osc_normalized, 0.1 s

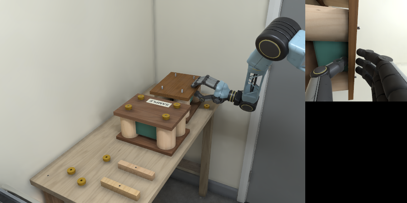R 783 -535 154, 97 -19 13, -13 3 99, 21, tips 0 -36 176, 30 9 176, 0 8 177, -30 9 176. Base. Camera 671 784 754, 23 -85 -47, -97 -24 -3

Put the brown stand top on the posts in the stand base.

[-0.048, 0.011, -0.002, 0.000, 0.000, 0.000, 0.38, 0.000, -0.013, 0.001, 0.000, 0.031, 0.003, 0.000, 0.031, 0.003, 0.000, 0.037, 0.003, 0.000, 0.000, 0.000]
